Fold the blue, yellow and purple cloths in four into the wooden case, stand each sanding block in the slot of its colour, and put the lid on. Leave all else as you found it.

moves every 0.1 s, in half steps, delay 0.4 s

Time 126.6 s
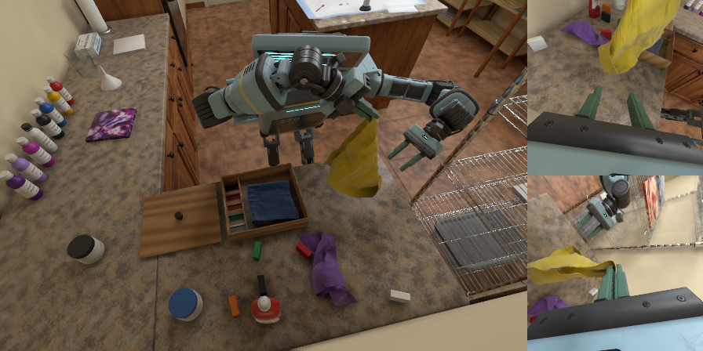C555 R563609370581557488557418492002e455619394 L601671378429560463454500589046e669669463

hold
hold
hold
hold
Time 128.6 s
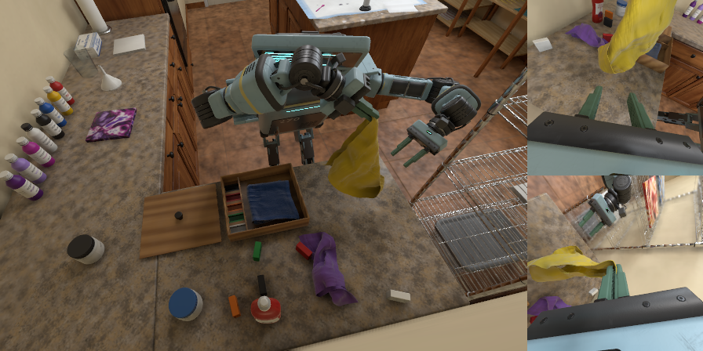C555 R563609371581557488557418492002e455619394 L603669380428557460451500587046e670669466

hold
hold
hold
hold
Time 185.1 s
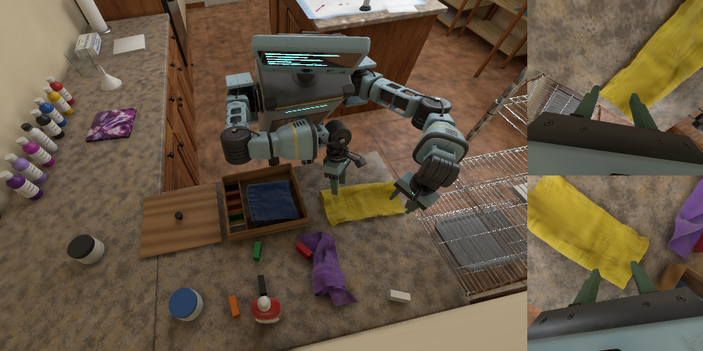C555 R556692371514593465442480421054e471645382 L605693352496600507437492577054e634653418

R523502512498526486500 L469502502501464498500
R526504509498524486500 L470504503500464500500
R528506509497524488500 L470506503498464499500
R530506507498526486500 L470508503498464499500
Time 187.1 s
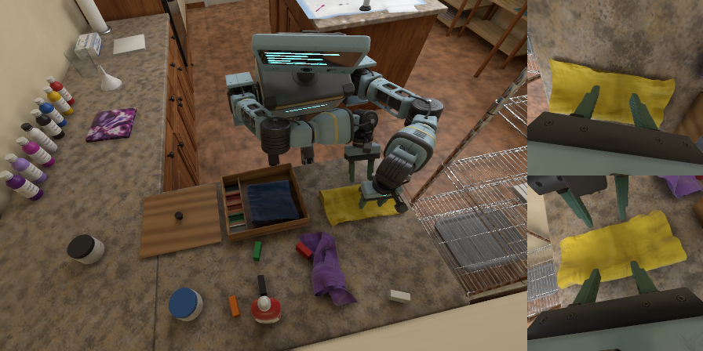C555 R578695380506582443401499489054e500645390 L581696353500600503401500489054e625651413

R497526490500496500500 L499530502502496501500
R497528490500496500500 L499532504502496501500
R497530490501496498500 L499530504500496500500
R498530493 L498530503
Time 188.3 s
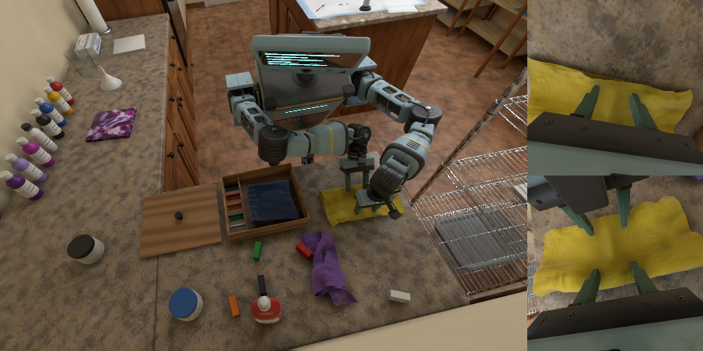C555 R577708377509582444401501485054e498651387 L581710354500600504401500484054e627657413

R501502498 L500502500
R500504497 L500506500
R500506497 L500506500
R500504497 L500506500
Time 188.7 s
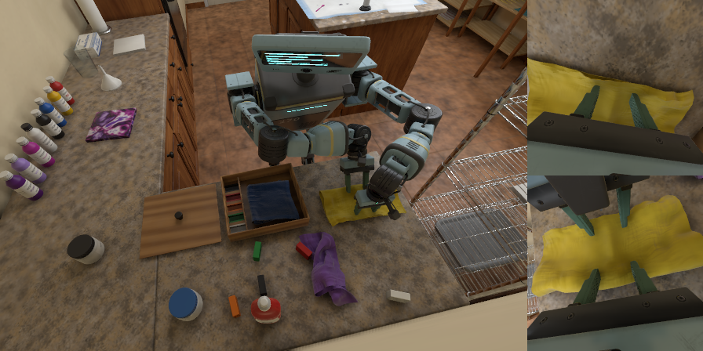C555 R577708377509582444401501485054e498651387 L581710354500600504401500484054e627657413

R501504496 L500506500
R501504496 L500506500
R500504497 L500506500
R500504497 L499508502
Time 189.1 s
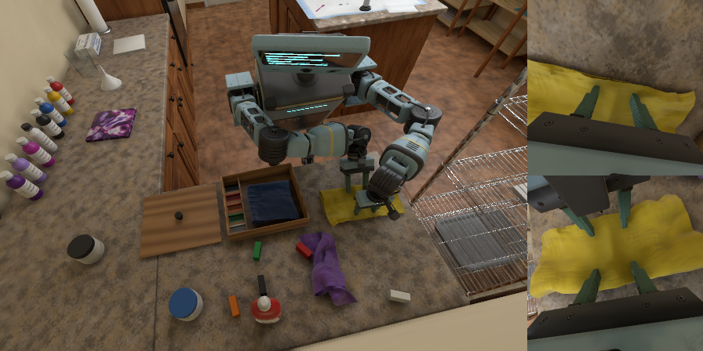C555 R577709376509582444401501485054e498652387 L581711354500600504401500484054e627658413

R500506497
R501506496
R501506496
hold
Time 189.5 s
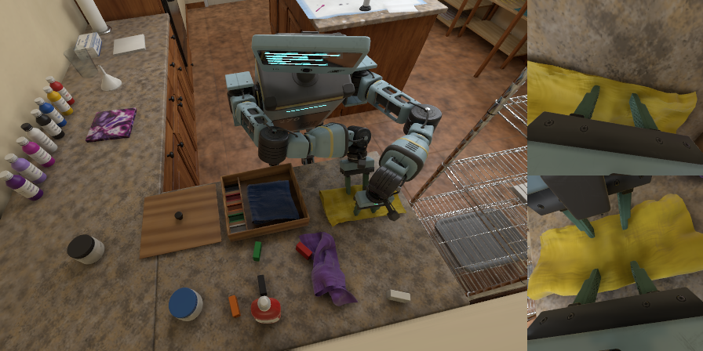C555 R577710376509582444401501485054e498652387 L581712354500600503401500484054e627658413

R501506498500500500500
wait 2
R500506497500500500497 L500506500502500501497
R501506498500500500496
L500508500
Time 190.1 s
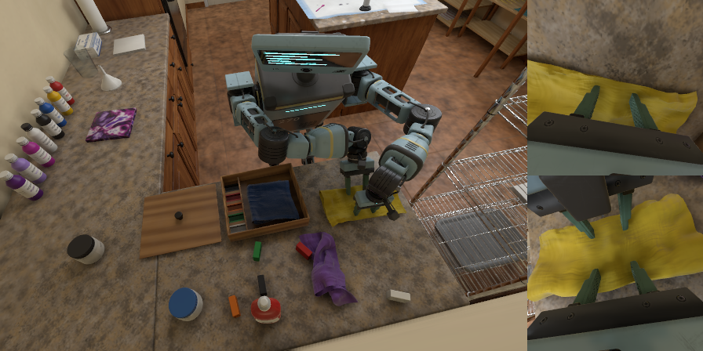C555 R577710375509582444401500485054e498653387 L581712354500600503401500484054e628658413

R501506498500500500497 L500508500502500501508
hold
R500506500503500500497
L500506500500500500497
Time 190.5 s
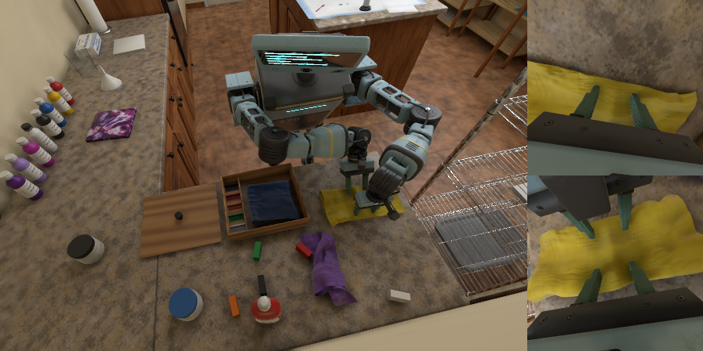C555 R577710375509582443401500485050e499653387 L581712354500600503401500484054e628659413

R500506497500500500497
L500508500502502501497
R500506500500500500497
L500506500502500501497
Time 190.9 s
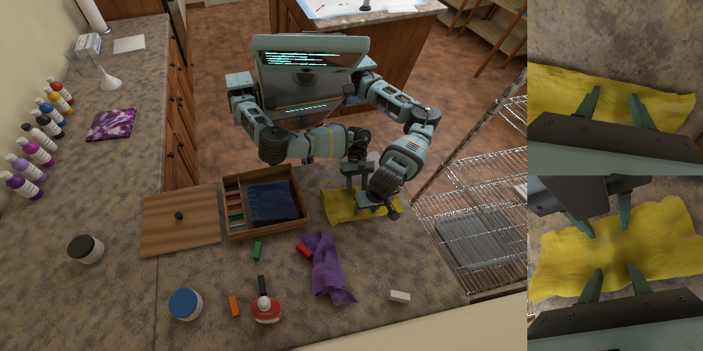C555 R577710375509582443401501485045e498653387 L581712354499600503401500484052e628659413

R501508498502500501497
L500508500500500500497
R500506500503498500497
L500506500503500500497
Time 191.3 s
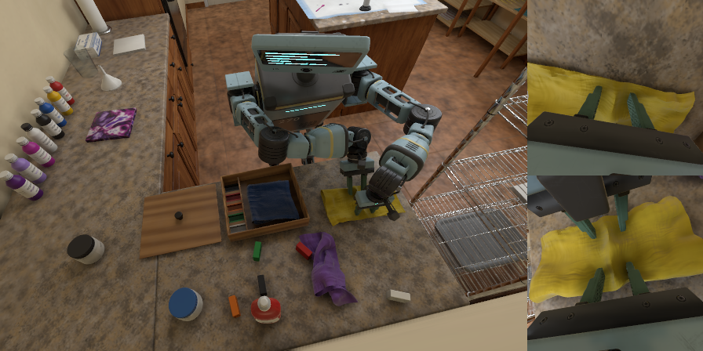C555 R577710375509582443401501485039e498653387 L581712354499600503401500485044e628659413

R501508498500500500497
L500508500500500500497
R500506500502500501497 L500508500
L500508500502500501497
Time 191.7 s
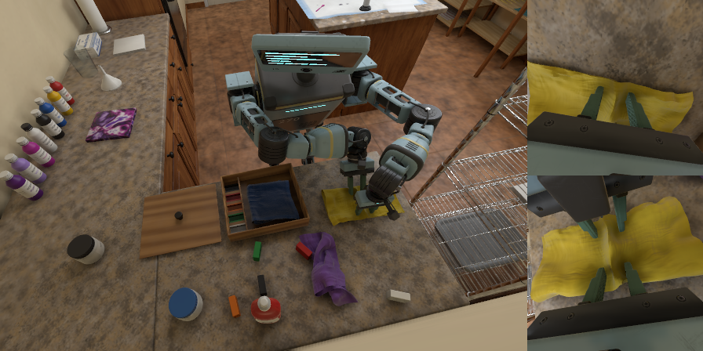C555 R577710375509582444401501485034e498653387 L581712354499600503401500485039e628659413

R500508497500500500497
L500506500500500500497
R500506500502500501497
L501508498501500498497
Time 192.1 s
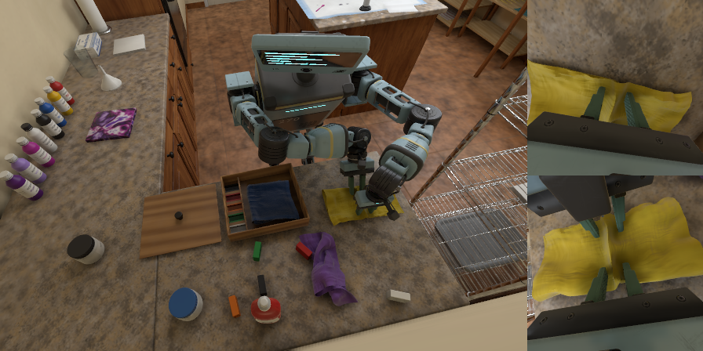C555 R577710375509582443401500485028e498653387 L581712354499600503401500485033e628659413

R501508498503500500497
L500506500502500501497
R498506499500500500497
L500508500500500500497
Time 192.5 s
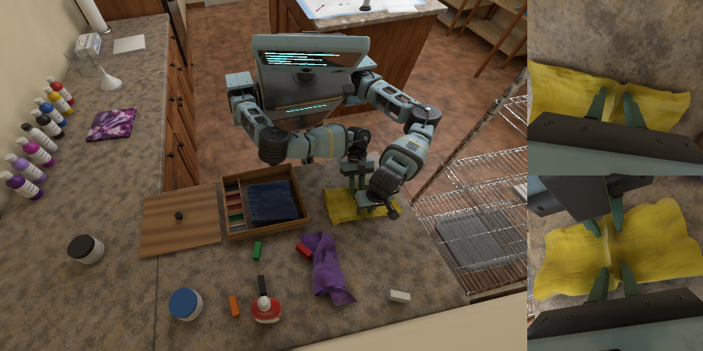C555 R577710375509582443401500485023e498653387 L581712354499600503401500485028e628659413

R501508498502500501497
L500506500503500500497
R498508499502500501497
L501508498500500500497
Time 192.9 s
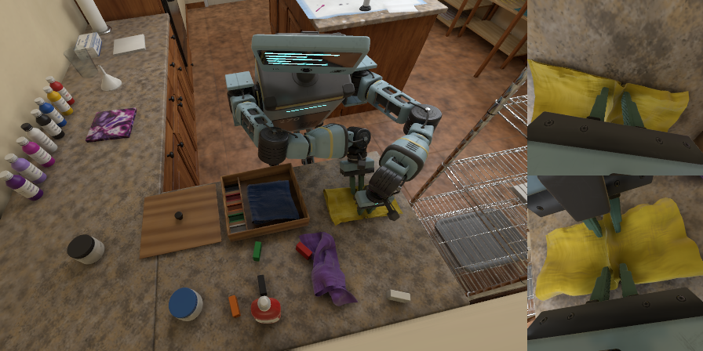C555 R577710375509582443401501485018e498653387 L581712354499600503401500485022e628659413

R500506500500500500497
L500508500500500500497
R500508497502500501497
L500508500502500501497
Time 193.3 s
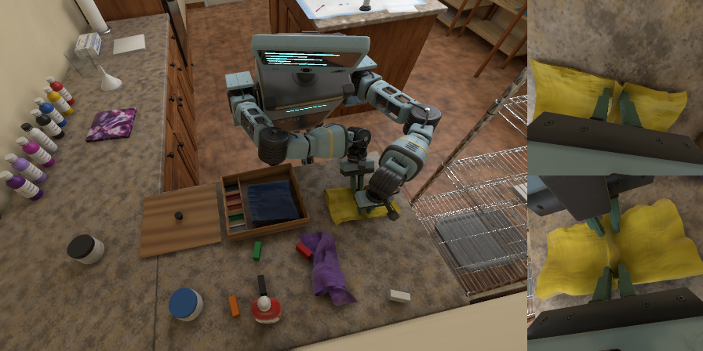C555 R577710375509582443401501485013e498653387 L581712354499600504401500484018e627659413

R500508500
L501506498
hold
L500508500
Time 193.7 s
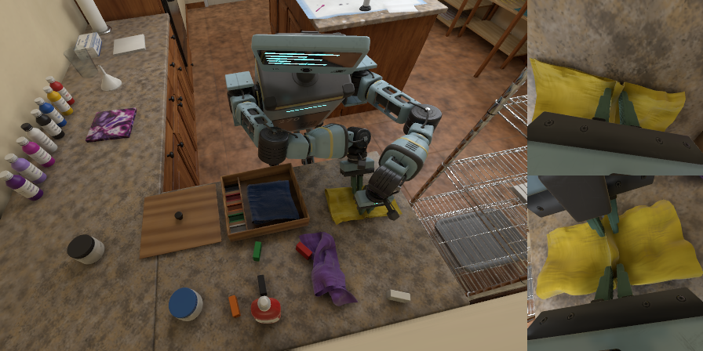C555 R577710375509582443401501485008e498653387 L580712354499600503401500484014e628659413

L502508501501500498497
L502508501501500498508
L501508498500500500508
hold
hold
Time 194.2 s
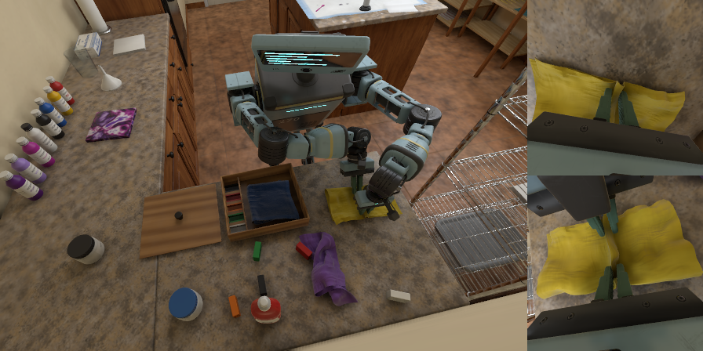C555 R577710375509582443401501485008e498653387 L580712354499600503401500484014e628659413

hold
hold
L502506501503500500490
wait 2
L501512498500500500500
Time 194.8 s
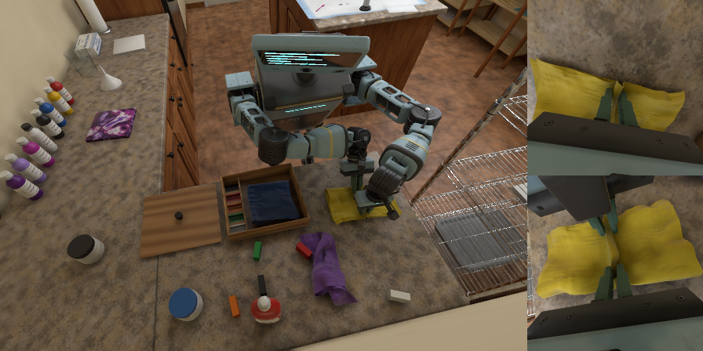C555 R577710375509582443401501485008e498653387 L580712354499600503401500485013e628659413

hold
hold
R500498500 L501502498
R498486499502498501500 L501492498502498501500
R497470500502496501495 L501476498500496500500
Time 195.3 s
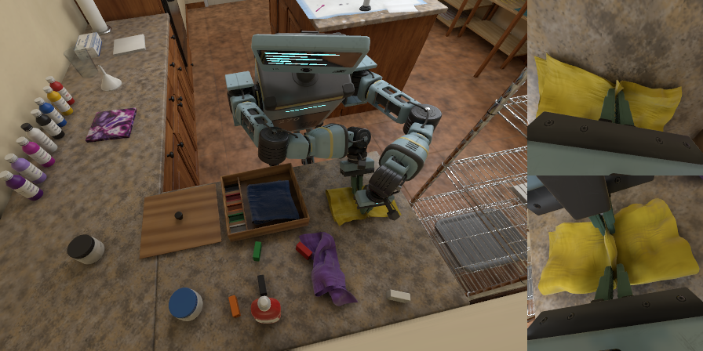C555 R577710375509582443401501485008e498653387 L580711354499600503401500485004e627659413

R496458502502496501500 L502462501
R496454502 L498454503500498500500
R498454503500498500500 L496454502
R498454503 L496454502
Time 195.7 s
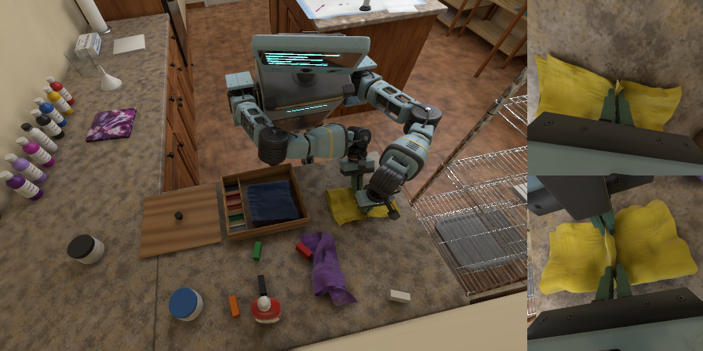C555 R577709375509582443401500484007e498652387 L581710354499600504401500484004e627658413

R496454505e495470506 L498454503
R495454504 L498454503
R495454504 L496456502e492470504
R496456502 L496456502e490468503
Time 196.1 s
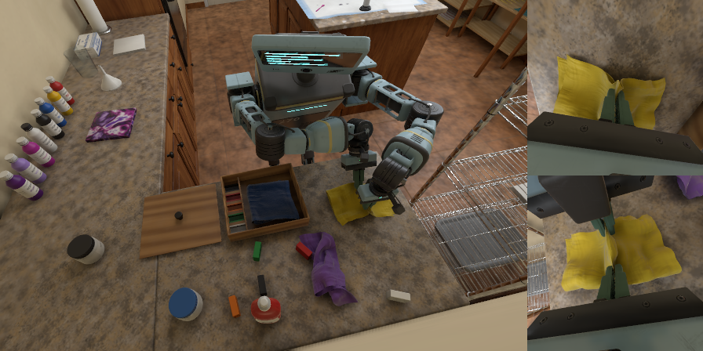C555 R577699375510582444402500482003e496648387 L580701355499600504402499482004e627654413

R498454503 L496454502e490474503
R498454503 L496454502e490476503
R496458505 L498460503e490480500
R498464503 L498464503e492482501
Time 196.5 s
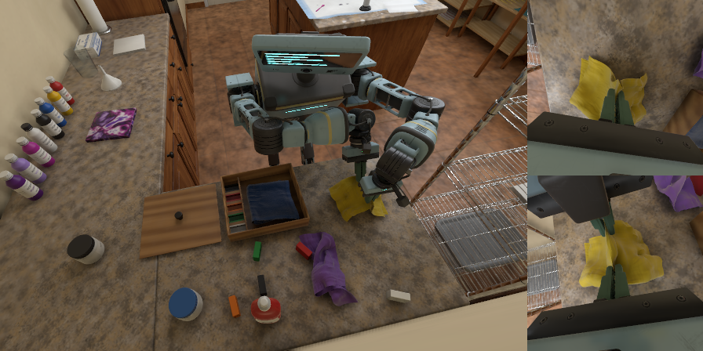C555 R576689376510582444402500482003e494642388 L580691355499600504402499482004e625649414

R499476502 L497476500e491490498
R497488500 L500488500
L500496500
hold
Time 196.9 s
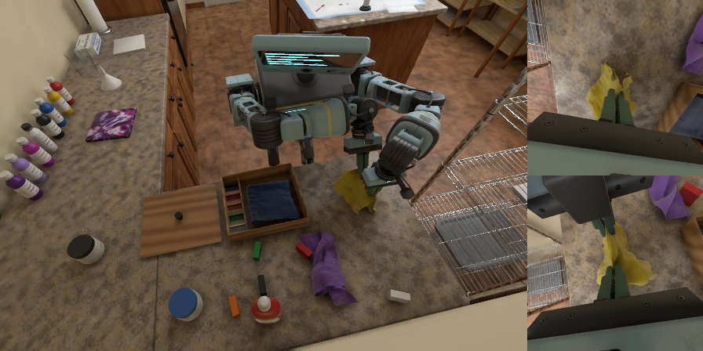C555 R575679377510582444402500482003e494637390 L579681356499600504402499482004e623643414

hold
hold
hold
hold
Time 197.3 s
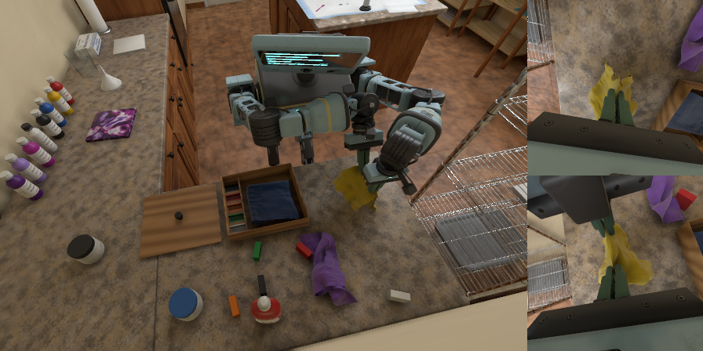C555 R574675377510582444402500482003e493635390 L578677356499600504402499482004e623642414

hold
hold
hold
hold
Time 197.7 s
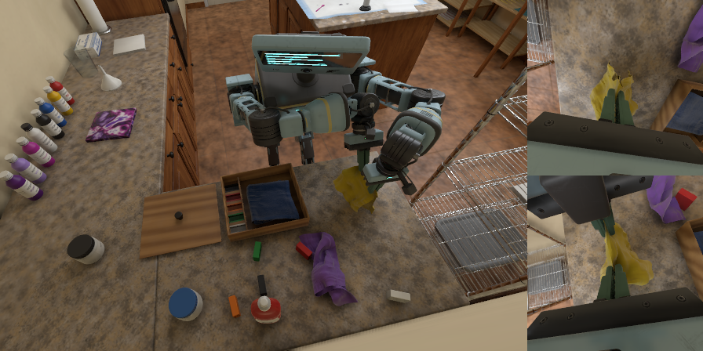C555 R574675377510582444402500482003e493635390 L578677356499600504402499482004e623642414

hold
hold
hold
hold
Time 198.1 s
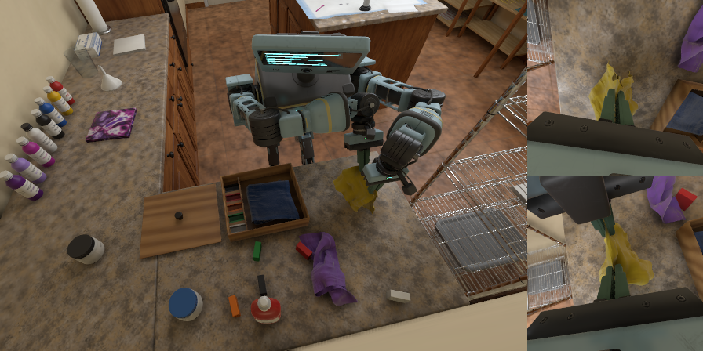C555 R574675377510582444402500482003e493635390 L578677356499600504402499482004e623642414

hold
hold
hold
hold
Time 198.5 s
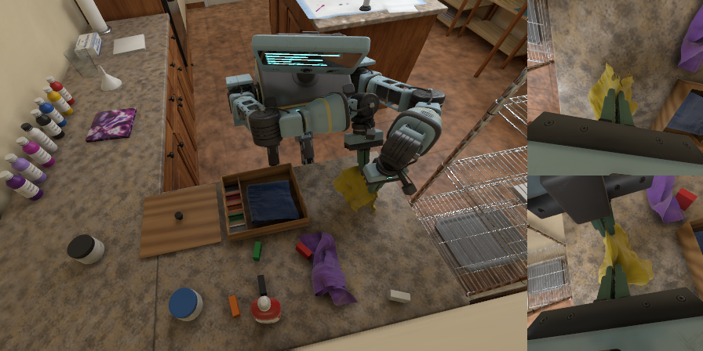C555 R574675377510582444402500482003e493635390 L578677356499600504402499482004e623642414

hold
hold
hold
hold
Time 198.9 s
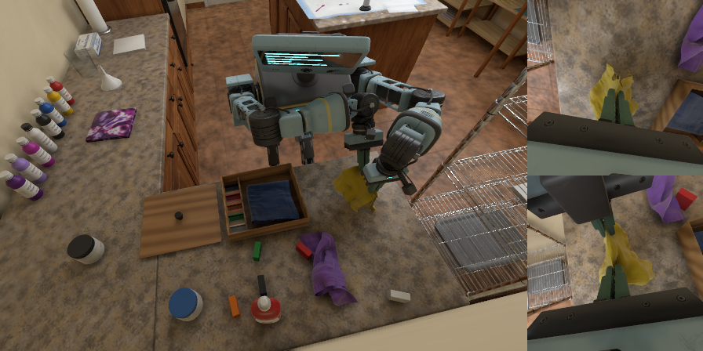C555 R574675377510582444402500482003e493635390 L578677356499600504402499482004e623642414

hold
R499502504502500494500 L500502503500500493500
R498504509503500490500 L500504507502500487500
R496508512503500482500 L497506510503500482500e481480499
R496510515504500478500 L498508513504498478500e477474501
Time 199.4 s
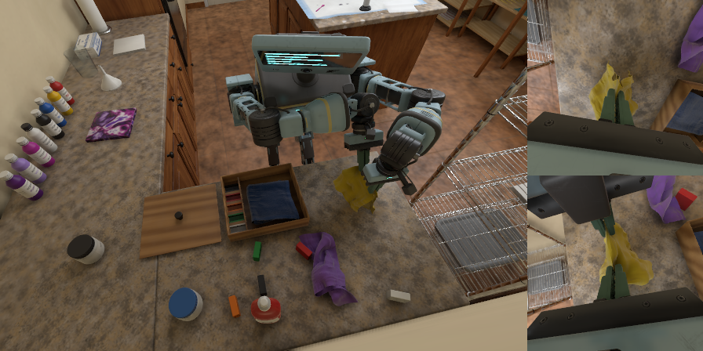C555 R574675377510582444402500482003e493635390 L578677356499600504402499482004e623642414

R497510518505498476500 L496510515503498475500e472468501
R497510518505498476500 L496510515503500475500e470472500
R498508513504500481500 L499506512504500481500e474478501
R498506509502500487500 L500504507502498487500e482484501
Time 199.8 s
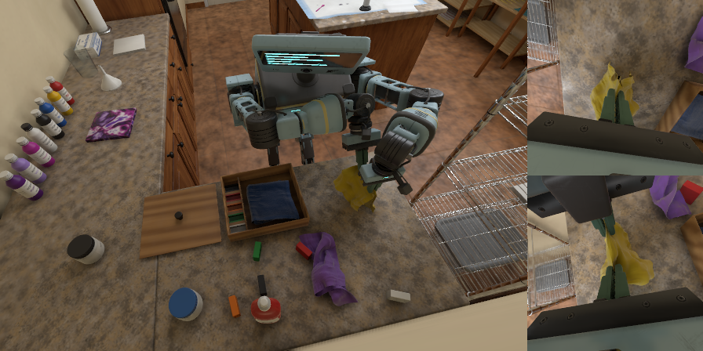C555 R574676378517582445402508482003e490637388 L578678358507600505402508482004e620640414

hold
R500500503501500498500
hold
hold
